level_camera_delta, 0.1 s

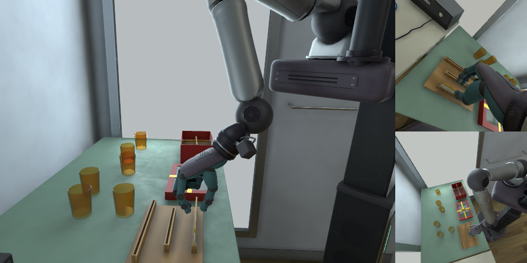R 5 312 485, 0 100 0, -100 0 3, 19, tips 15 30 124, 24 64 125, 6 64 125, -10 40 66, -22 39 60. Base. Camera 1210, 1 28 96, 100 -3 0

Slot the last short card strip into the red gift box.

R501510501500500500501t500500500i500500500m500500500r500500500l500500500
